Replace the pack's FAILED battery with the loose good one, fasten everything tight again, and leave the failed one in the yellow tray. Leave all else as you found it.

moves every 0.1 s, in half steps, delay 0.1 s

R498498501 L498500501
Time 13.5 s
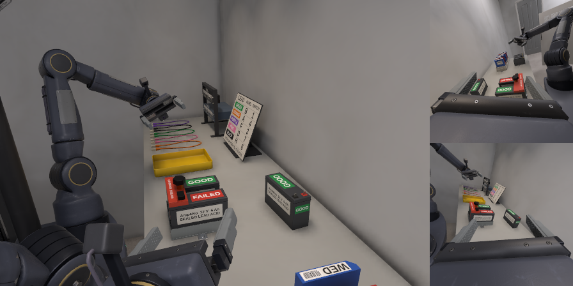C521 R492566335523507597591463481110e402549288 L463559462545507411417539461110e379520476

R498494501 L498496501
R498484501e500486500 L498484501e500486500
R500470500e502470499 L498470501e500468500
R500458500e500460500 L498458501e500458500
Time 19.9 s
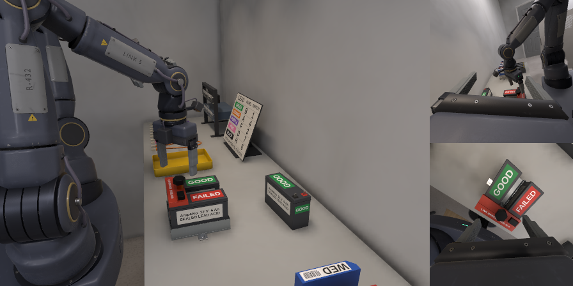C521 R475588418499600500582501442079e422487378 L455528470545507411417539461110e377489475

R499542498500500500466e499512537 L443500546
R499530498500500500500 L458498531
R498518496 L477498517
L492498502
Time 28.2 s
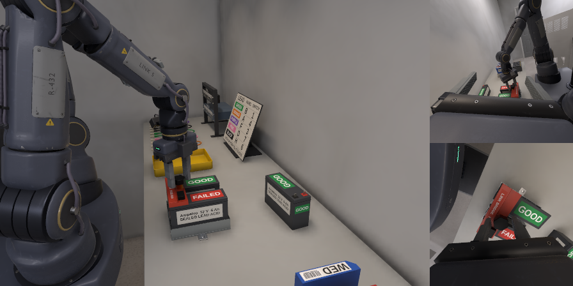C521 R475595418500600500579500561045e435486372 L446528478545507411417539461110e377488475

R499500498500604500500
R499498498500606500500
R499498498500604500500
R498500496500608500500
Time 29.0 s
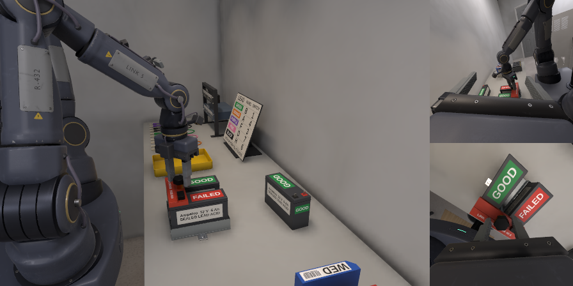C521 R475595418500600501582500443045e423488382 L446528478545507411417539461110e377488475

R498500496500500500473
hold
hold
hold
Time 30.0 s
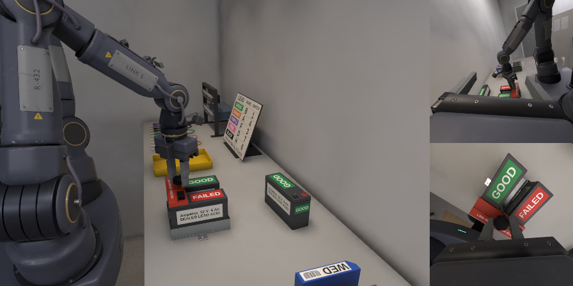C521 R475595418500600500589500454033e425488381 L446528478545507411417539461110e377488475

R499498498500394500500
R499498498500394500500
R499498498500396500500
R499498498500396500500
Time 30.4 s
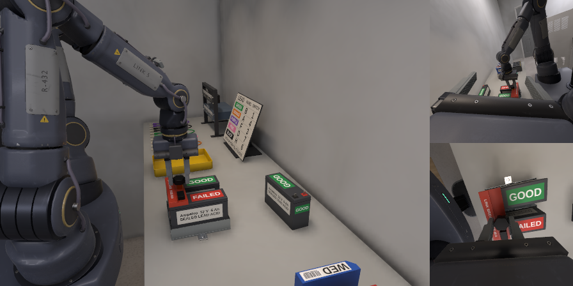C521 R474595418500600500591500541033e433486374 L446528478545507411417539461110e377488475

R499498498500396500500
R499498498500394500500
R499498498500394500500
R499498498500394500500
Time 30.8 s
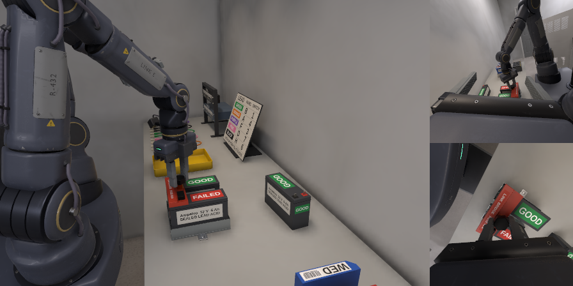C521 R474595418500600500544500590033e440486369 L446528478545507411417539461110e377488475

R499498498500394500500
R499498498500394500500
R499498498500394500500
R499498498500394500500e518504486
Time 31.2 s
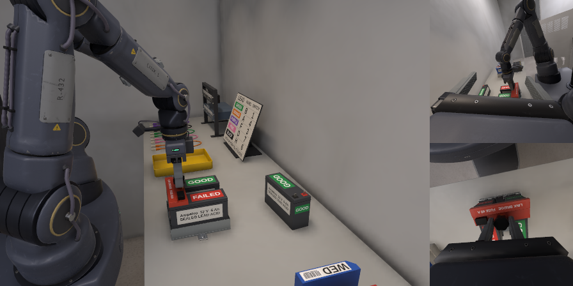C521 R474595418500600500467500594033e445487365 L446528478545507411417539461110e377488475

R499498498500392500500
R499498498500396500500
R499498498500392500500
R499498498500396500500
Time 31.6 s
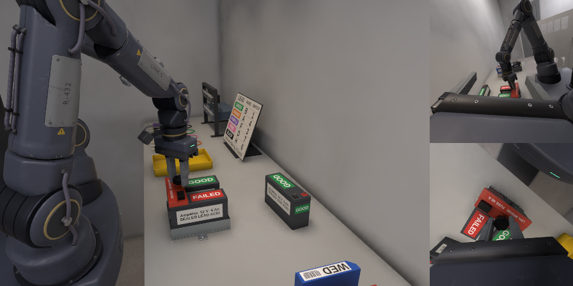C521 R474595418500600500405500532033e449488361 L446528478545507411417539461110e377489474

R500498500500396500500
R500498500500394500500
R500498500500392500500
R499498498500394500500
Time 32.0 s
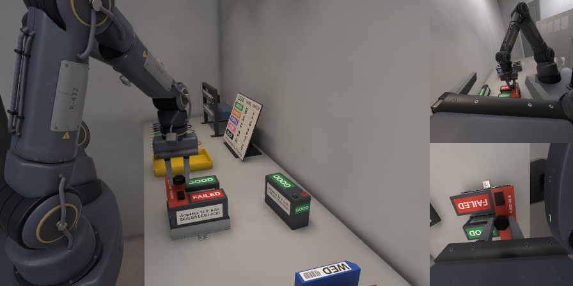C521 R475595418500600500407500463033e454489358 L446528477545507411417539461110e377489474

R499498498500394500500
R499498498500392500500
R499498498500396500500
R499498498500394500500e514506492
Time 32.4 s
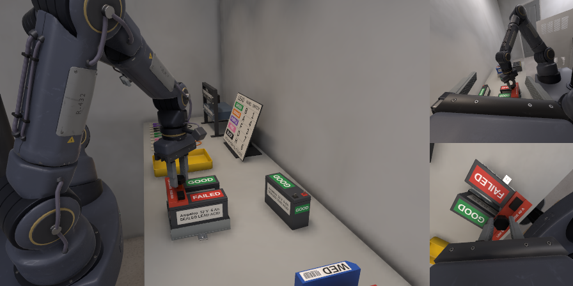C521 R475595418500600500461500408033e458491356 L446528478545507411417539461110e377489474

R499498498500392500500
R499498498500394500500
R499498498500396500500
R499498498500394500500
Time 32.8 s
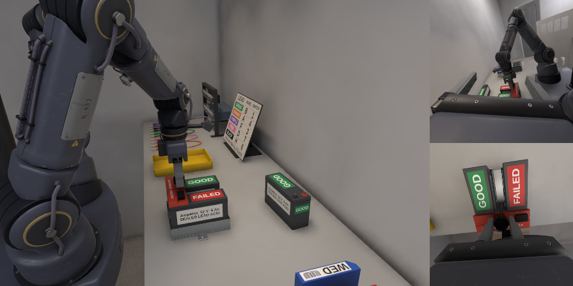C521 R475594418500600500539500408033e462493354 L446528478545507411417539461110e377489474

R499498498500394500500
R499498498500402500513
R499498498500436500500
hold
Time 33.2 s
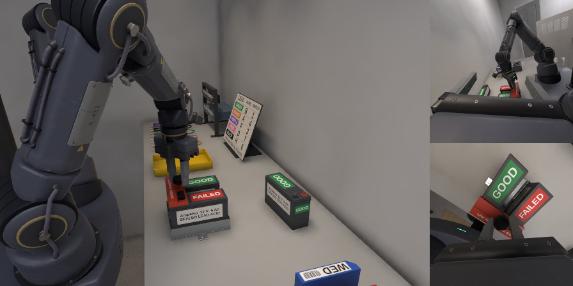C521 R475594418500600500588500452033e466495352 L446528478545507411417539461110e377489474

hold
R499498498500500500500
hold
hold
hold
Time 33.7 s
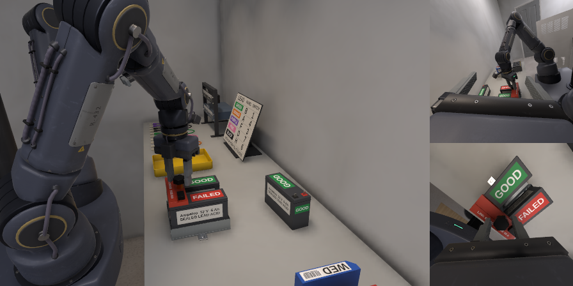C521 R475594418500600500589500454046e466495352 L446528478545507411417539461110e377489474

R498498496500546500500
R499498498500590500500
R497498499500604500500
R499500498500604500500
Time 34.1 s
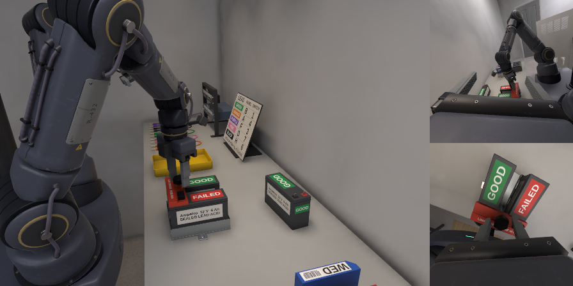C521 R475594418500600500554500416046e463493353 L446528478545507411417539461110e377489474

R498500496500608500500
R499498498500604500500
R499498498500606500500
R499500498499606498500e474488516
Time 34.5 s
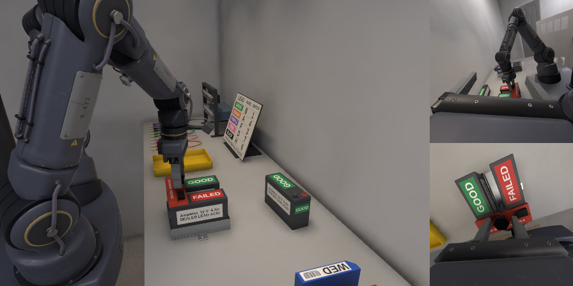C521 R475594418500600500476500403046e459491355 L446528478545507411417539461110e377489474

R498500496499606498500
R497498499500608500500
R499498498500606500500
R499500498500606500500
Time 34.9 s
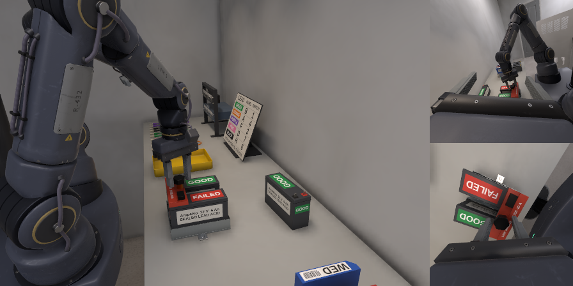C521 R475594418500600500413500450046e454489358 L446528478545507411417539461110e377489474

R498500496500606500500
R498498496500606500500
R498498496500606500500
R499498498500606500500
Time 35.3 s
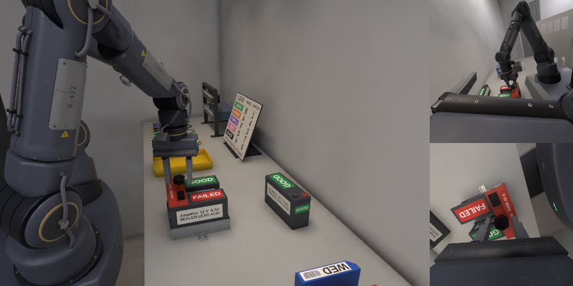C521 R475594418500600499404500527046e451488361 L446528478545507411417539461110e377489474

R499500498500606500500
R497500499500604500500
R496498497500604500500e471494518
R498498496499606498500
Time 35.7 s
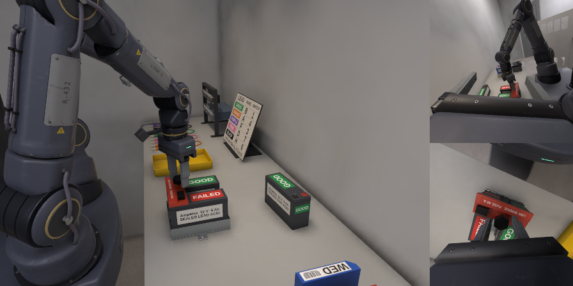C521 R475594418499600499452500588046e446487364 L446528478545507411417539461110e377489474

R498498496499606498500
R499500498502606499500
R499500498502604499500
R498498496500606500500
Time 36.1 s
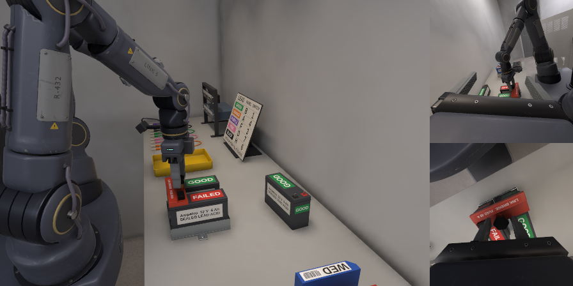C521 R475594418500600500530500595046e440486368 L446528478545507411417539461110e377489474

R499498498500606500500
R497500499500606500500
R499500498500606500500
R498498496500604500500
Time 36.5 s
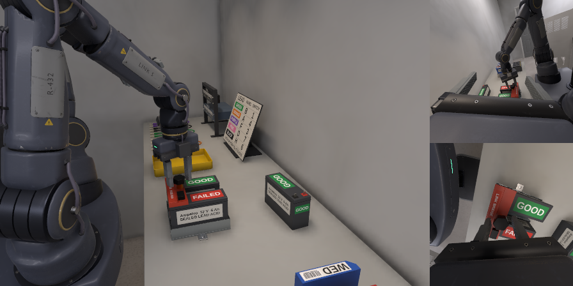C521 R475594418499600500590501545046e434486373 L446528478545507411417539461110e377489474

R498498496502604499500
R498500496500606500500
R499500498500606500500
R499498498499598498500e453512543
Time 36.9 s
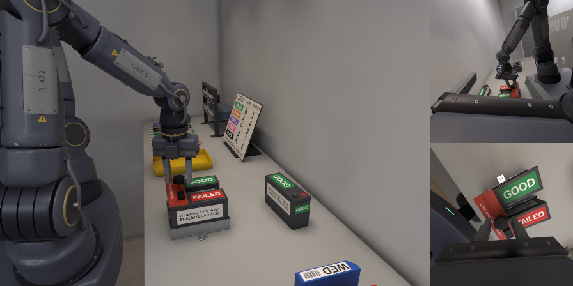C521 R475594418499600500594501467046e427488379 L446528478545507411417539461110e377489474

R498498496499562498500
hold
hold
R499500498500500500473
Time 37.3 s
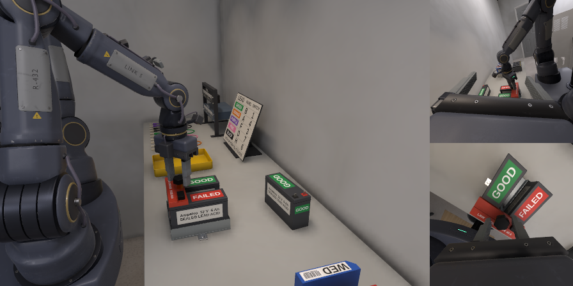C521 R475594418500600500582500443046e422489383 L446528478545507411417539461110e377488475

hold
hold
hold
hold
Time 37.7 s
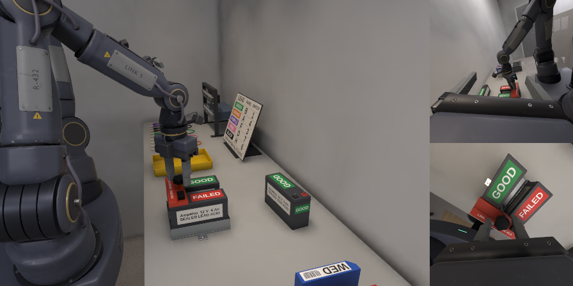C521 R475594418500600500582500442034e422489383 L446528478545507411417539461110e377488475

hold
hold
hold
R498498496501454502490
R498498496501410502490
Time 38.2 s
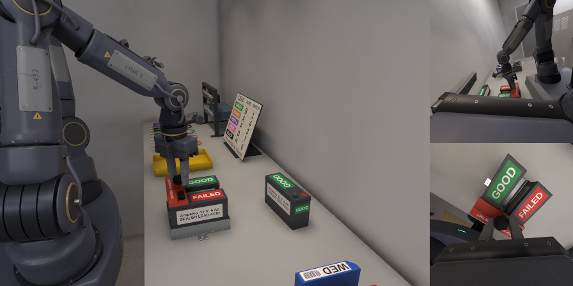C521 R475594418500600500593500463032e424488382 L446528478545507411417539461110e377488475

R498498496502394499490
R498498496501394502500
R499498498500394500500
R499498498500394500500
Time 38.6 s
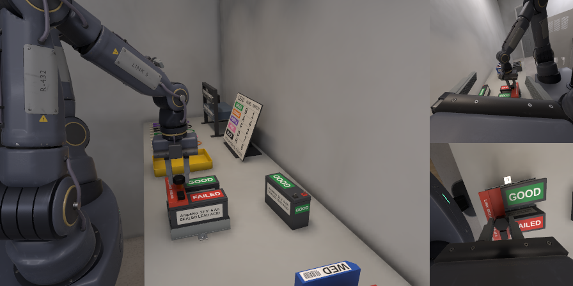C521 R474594418500600500595500532032e432486374 L446528478545507411417539461110e377488475

R501498497501396502500
R501498497501394502500
R501498497500394500500
R501498497502392499500
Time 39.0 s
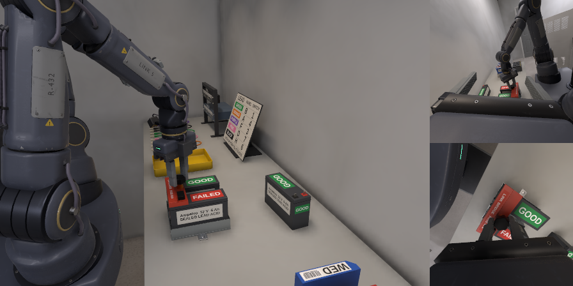C521 R474594418500600500544500590032e439486369 L446528478545507411417539461110e377488475

R501498497502394499500
R501498497500392500500
R502498499500394500500
R502498499502394499500
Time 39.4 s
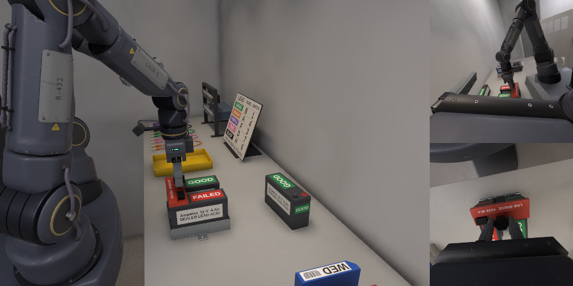C521 R474594418500600500457500590032e445487364 L446528478545507411417539461110e377488475

R500498500502396499500
R500498500500394500500e517504489
R500498500502392499500
R500498500502394499500
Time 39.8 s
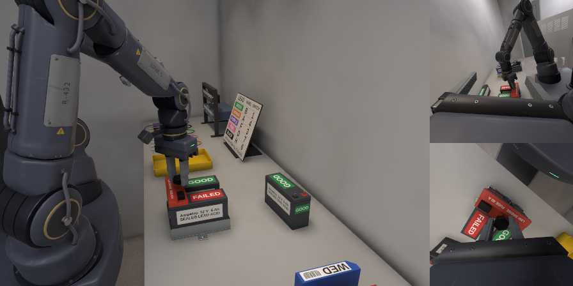C521 R474594418500600500409500541032e449488361 L446528477545507411417539461110e377489474

R500498500500394500500
R500498500502396499500
R500498500503394501500
R498498501500396500500
